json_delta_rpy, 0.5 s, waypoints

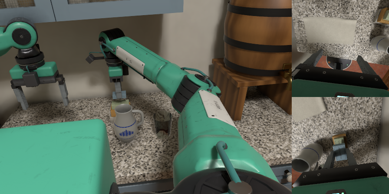R 753 -134 121, 0 0 -100, 100 0 0, 35. L 585 78 200, 0 0 -100, 0 -100 0, 110. Camera 3 -183 527, 86 -6 -50, -10 -99 -5

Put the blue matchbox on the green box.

{"right": {"position": {"x": 0.0, "y": 0.0, "z": -26.0}, "rotation": {"roll": -0.3, "pitch": 0.0, "yaw": 0.5}, "grip": 0.24}, "left": {"position": {"x": 0.1, "y": -0.7, "z": -0.1}, "rotation": {"roll": 0.0, "pitch": -0.1, "yaw": 0.0}}}
